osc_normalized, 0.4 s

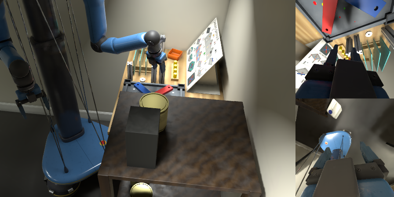R 232 -216 138, 14 0 -99, 0 -100 0, 94. L 318 425 166, -8 30 -95, -97 -25 0, 43. Base. Camera 1218 -322 1043, -58 44 -69, 58 81 2

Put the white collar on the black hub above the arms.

[0.000, 0.000, 0.000, 0.000, 0.000, 0.000, -1.00, 0.000, 0.000, 0.000, 0.000, 0.000, 0.000, 0.08, 0.043, -0.185, 0.353]
